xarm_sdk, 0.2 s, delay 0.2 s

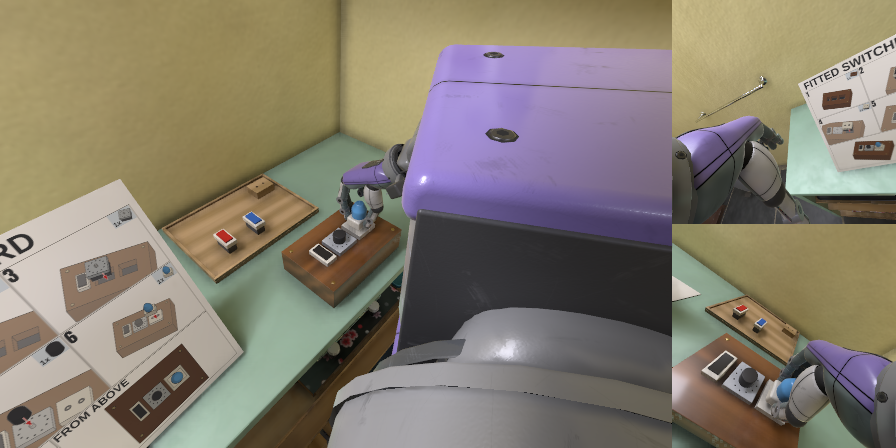R 218 -533 80, 3 0 -100, 91 -42 3, 24, tips 15 27 124, 23 66 126, 6 66 125, -10 43 56. L 420 193 265, 0 0 -100, -100 0 0, 96, tips 15 12 123, 21 -106 124, 4 -106 125, -13 -107 122. Base. Head -73 44. Camera 122 -79 501, 21 -69 -69, -95 -30 0
right.set_servo_cartesian([218.1, -532.7, 79.9, 178.2, -0.7, 65.4])
right.set_gripper_position(209)
right.move_thumb(14.9, 27.4, 124.1)
right.move_index(23.4, 65.8, 125.6)
right.move_middle(5.8, 66.2, 125.1)
right.move_ring(-10.1, 42.6, 55.9)
left.set_servo_cartesian([420.3, 192.6, 265.4, 180.0, 0.0, -90.0])
left.set_gripper_position(850)
left.move_thumb(15.1, 12.0, 123.1)
left.move_index(21.1, -105.7, 124.2)
left.move_middle(4.0, -106.2, 125.3)
left.move_ring(-12.5, -106.9, 121.5)
base.move(0.0, 0.0, 0.0)
head.move(-72.7, 43.6)

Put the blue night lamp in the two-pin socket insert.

right.set_servo_cartesian([218.5, -532.4, 61.6, 178.2, -0.7, 65.4])
right.set_gripper_position(80)
right.move_thumb(19.1, 63.4, 107.6)
right.move_index(20.9, 45.8, 118.6)
right.move_middle(5.2, 48.3, 117.1)
right.move_ring(-10.1, 42.7, 55.8)
left.set_servo_cartesian([420.4, 192.6, 265.4, 180.0, 0.0, -90.0])
base.move(-0.1, 0.0, 0.0)
head.move(-72.6, 43.6)
